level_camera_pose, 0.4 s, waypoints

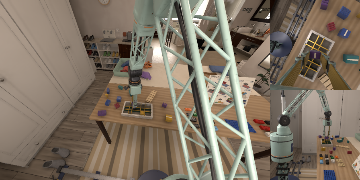R -7 665 552, -2 100 -1, -20 0 98, 51. Base. Camera 783, 0 67 74, 100 0 0
R498666388498600499480500598051 B500500500

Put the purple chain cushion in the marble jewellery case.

R519667395500600500509500600041
